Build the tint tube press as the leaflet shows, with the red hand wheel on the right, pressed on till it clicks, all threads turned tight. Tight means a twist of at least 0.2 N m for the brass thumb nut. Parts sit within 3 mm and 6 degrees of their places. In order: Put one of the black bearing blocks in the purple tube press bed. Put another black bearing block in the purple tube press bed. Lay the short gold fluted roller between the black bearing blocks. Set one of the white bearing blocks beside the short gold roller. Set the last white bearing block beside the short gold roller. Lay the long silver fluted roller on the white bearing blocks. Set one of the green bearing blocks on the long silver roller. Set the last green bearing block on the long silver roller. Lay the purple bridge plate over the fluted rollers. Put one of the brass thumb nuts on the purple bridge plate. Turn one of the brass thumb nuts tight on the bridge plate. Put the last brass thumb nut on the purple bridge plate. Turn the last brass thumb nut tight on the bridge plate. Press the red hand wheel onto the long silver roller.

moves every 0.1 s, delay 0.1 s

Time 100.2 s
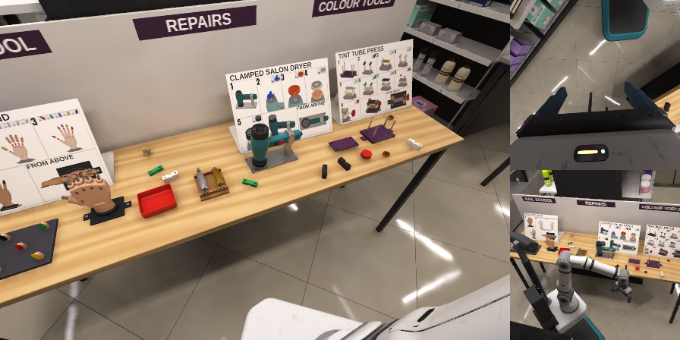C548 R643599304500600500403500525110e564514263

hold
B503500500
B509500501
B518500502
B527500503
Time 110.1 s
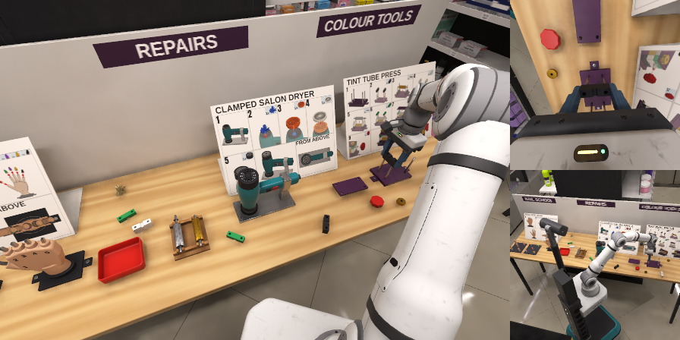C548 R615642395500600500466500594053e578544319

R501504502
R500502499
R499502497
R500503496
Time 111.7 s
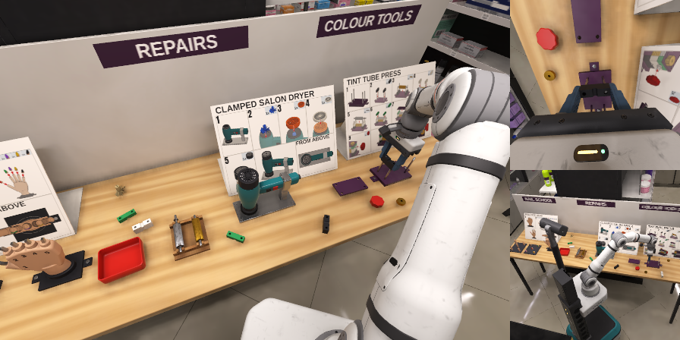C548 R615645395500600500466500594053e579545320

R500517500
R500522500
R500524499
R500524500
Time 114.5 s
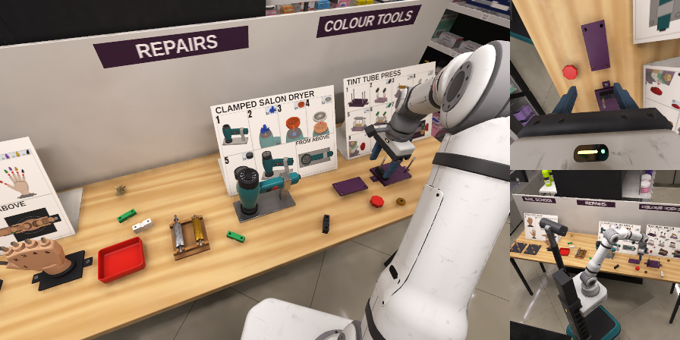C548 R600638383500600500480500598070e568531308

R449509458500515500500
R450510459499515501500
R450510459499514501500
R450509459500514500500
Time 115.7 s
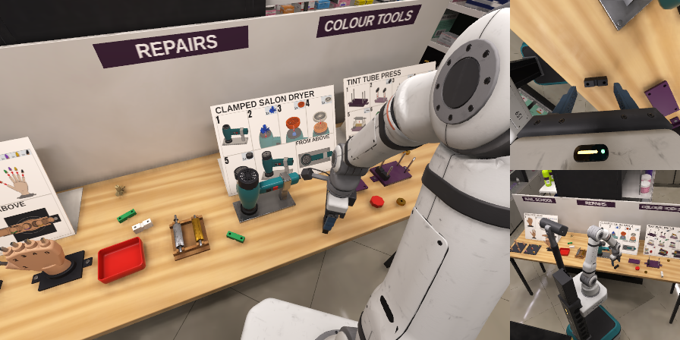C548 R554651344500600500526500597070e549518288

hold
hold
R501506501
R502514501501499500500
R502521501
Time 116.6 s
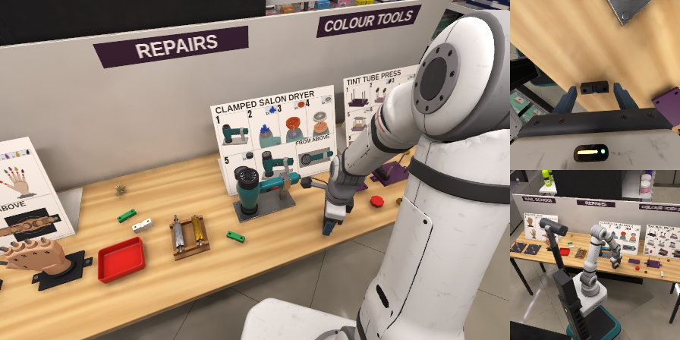C548 R555659345500600500525500597070e550522298

R500503500
hold
hold
R500500499500499500472
hold
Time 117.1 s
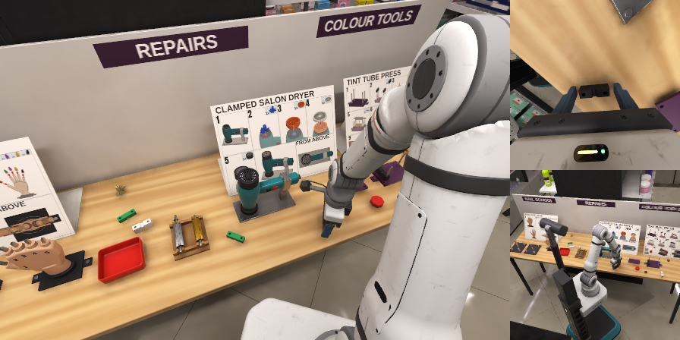C548 R555663345500600500525500597070e550523300

R500500500500500500500
hold
hold
hold
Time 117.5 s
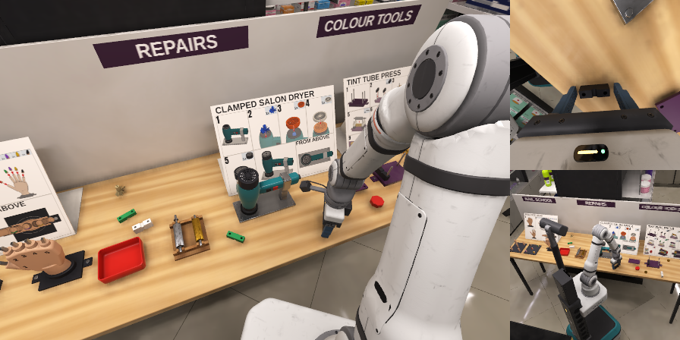C548 R555663345500600500524500597068e550523300

hold
hold
hold
hold
R500495500
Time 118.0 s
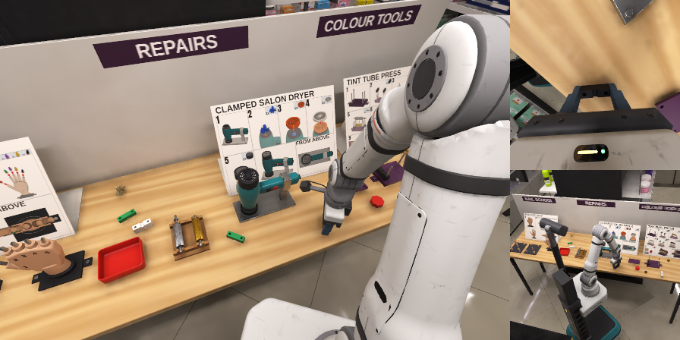C548 R555663345500600500524500597053e550523300

R500486500
R505475504
R514464510500498500500
R527464520500495500500
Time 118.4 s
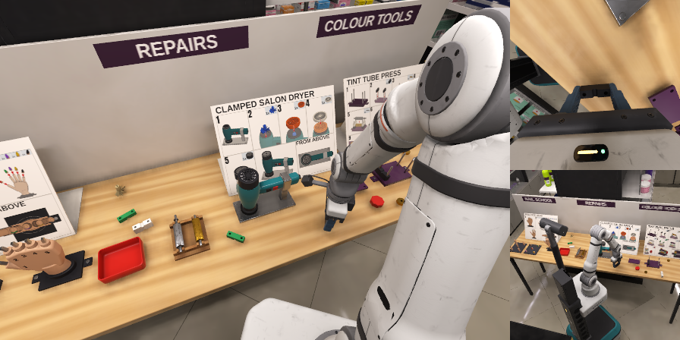C548 R556656346500600501524499597053e550521295

R541475529500491500500
R551486535500489500500
R554490537500489500500
R554488537500489499500
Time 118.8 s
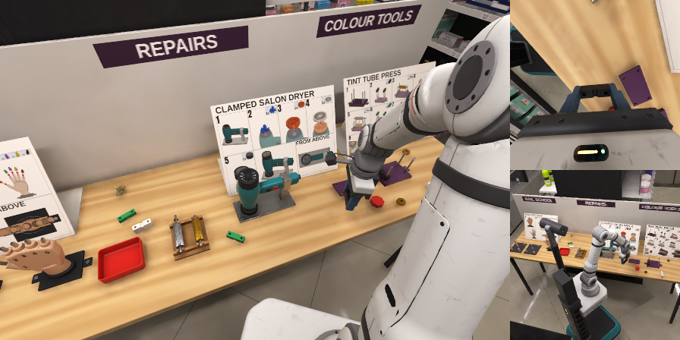C548 R573646358499600500512500599053e555521294

R553488537500489499500
R553489538500488499500
R553489537500488499500
R553489537501489499500
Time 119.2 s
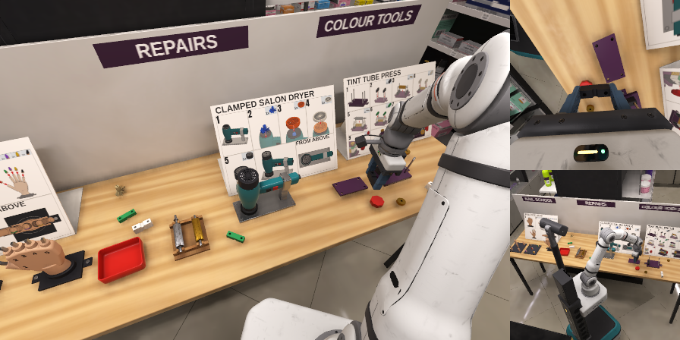C548 R595641374500600500495500600053e565527303

R553489537501489500500
R553489537500489500500
R553489537500489500500
R552491536501489499500
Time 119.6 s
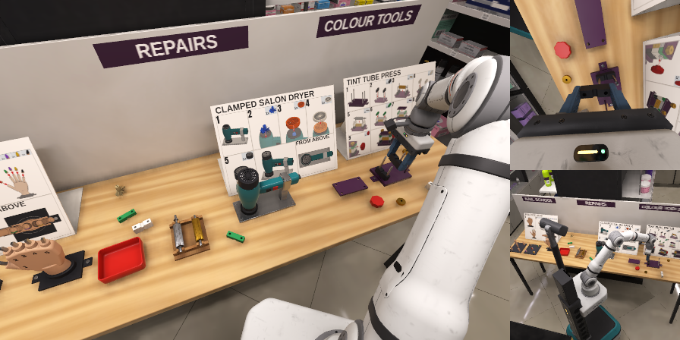C548 R617636389499600500479500598053e576537313

R550495534501489499500
R539503527501491499500
R522513516
R508514506
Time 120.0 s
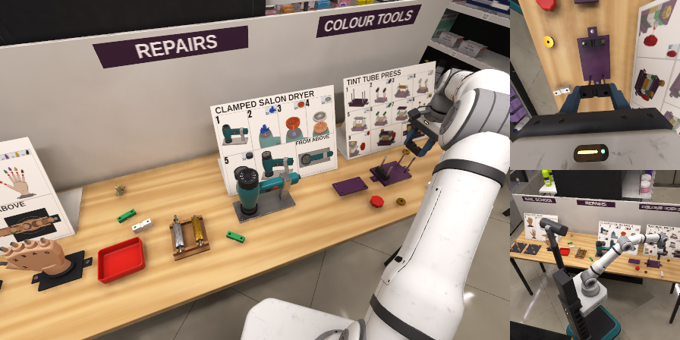C548 R635636401500600500466499594053e587553323

R501508501
R500502500500500500500
hold
hold
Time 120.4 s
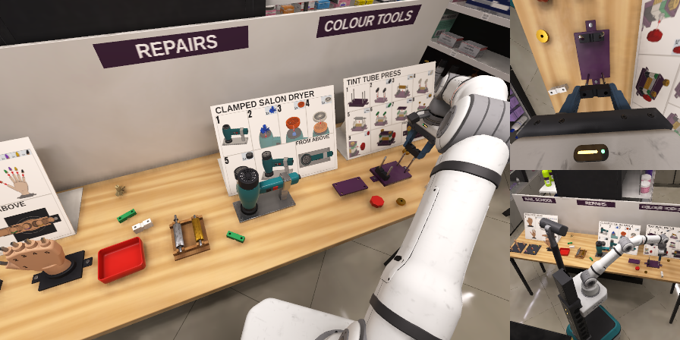C548 R636639402500600501466499594053e589557325

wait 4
R498500499
hold
R499501500
R500502501
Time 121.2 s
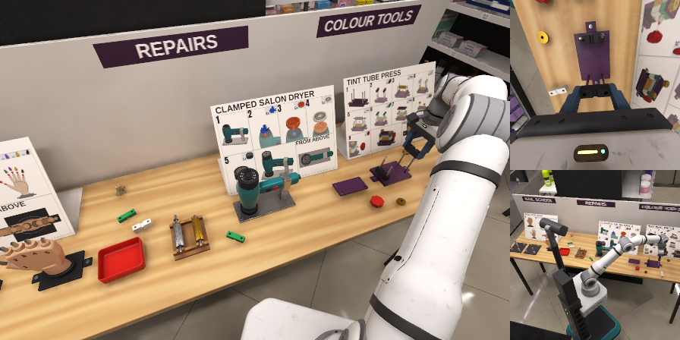C548 R635639402500600501466499594053e589556325

R500503500
R500504500
R500504499
R500504500
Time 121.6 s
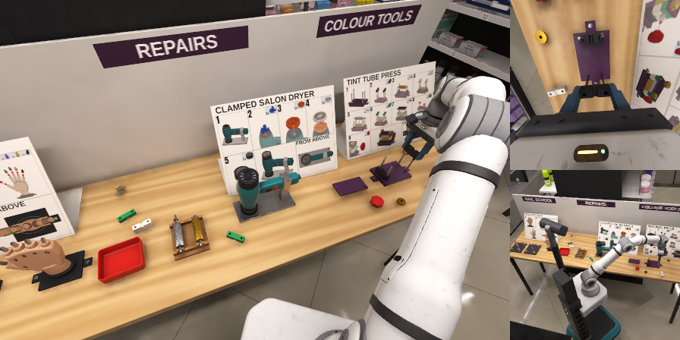C548 R636640402500600501466499594053e589557325

R500504500
R500504500
R500505501
R500504501
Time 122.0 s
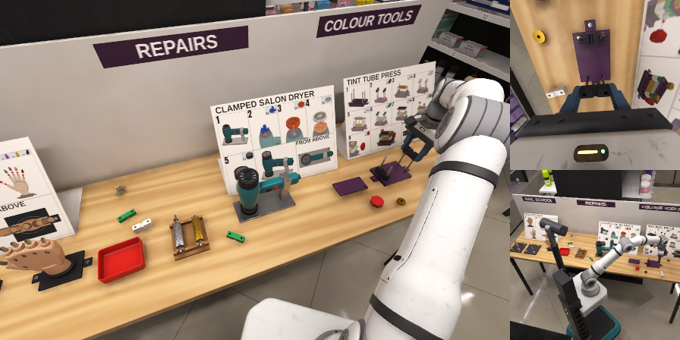C548 R636642402500600501466499594053e589558326

R499502499
R498501497
R500500497
R502500498
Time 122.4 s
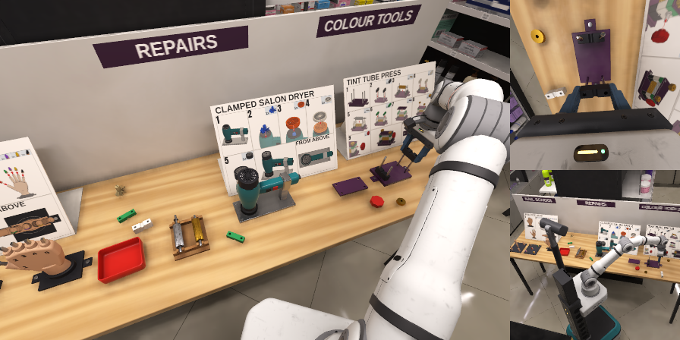C548 R635643402500600501466499594053e589558325

R501501499
R499501500499500500500
R497501501
R498502500
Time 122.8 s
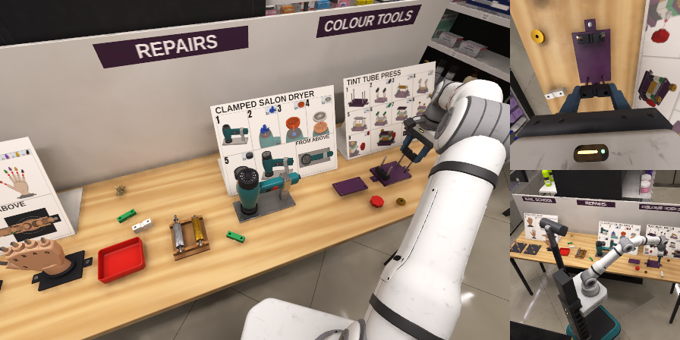C548 R635644402500600500466500594053e590558326

R500504499
hold
hold
hold
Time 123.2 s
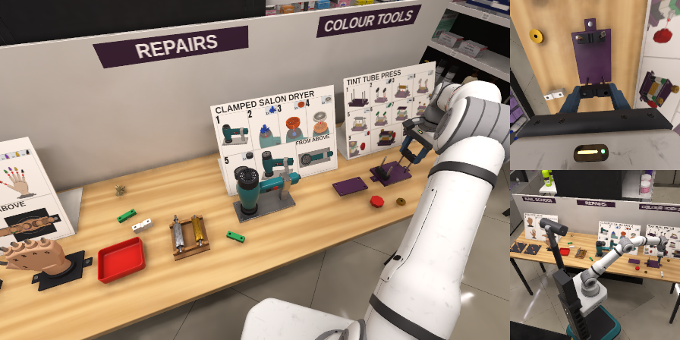C548 R635645402500600500466500594053e590559326

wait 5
R500503499
R500509499
R500517499
R500522499
R500525499
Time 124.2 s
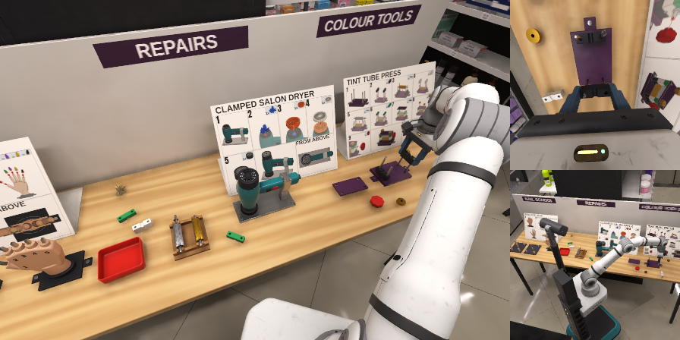C548 R635647402500600501466499594053e590560327

R500525499
R500520499
R500514499
R499507499
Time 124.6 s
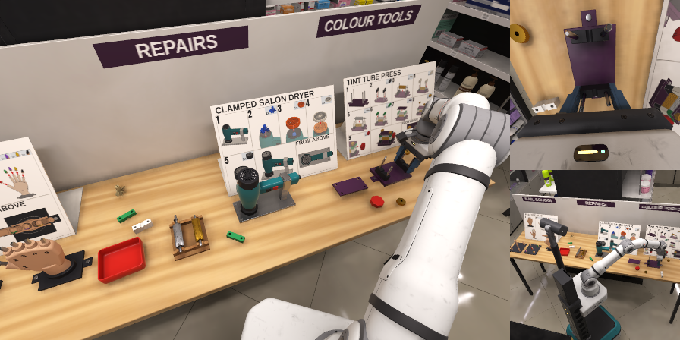C548 R635658402500600501466500594053e591563328

hold
hold
R500499500
hold
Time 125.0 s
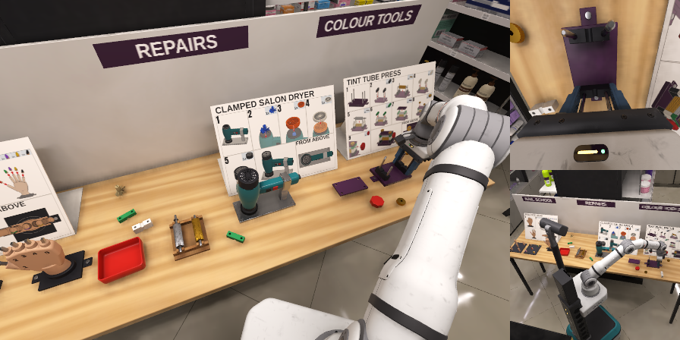C548 R635659402500600501466500594053e591564329

hold
hold
R500500500500500500513
hold
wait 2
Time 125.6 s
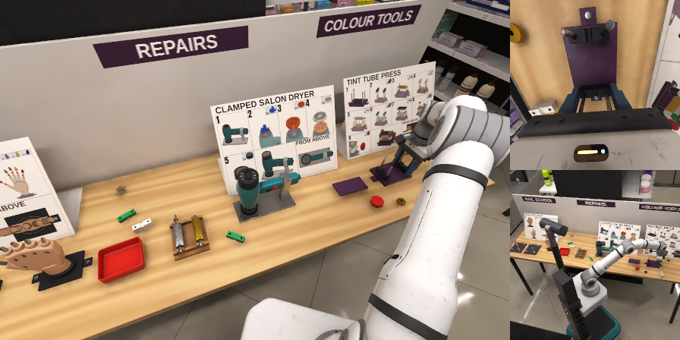C548 R636659402500600500466500594060e591564329

R500499499
R500493499
R500485499
R500468500
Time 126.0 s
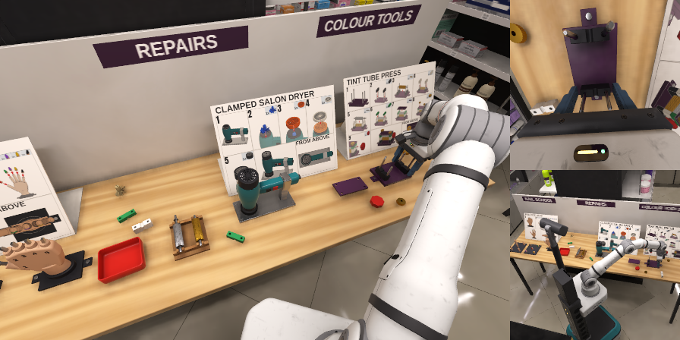C548 R635658402500600500466500594066e591564329

R499454499
R488449494500497500500
R473455487500493500473
R458472479500489500500
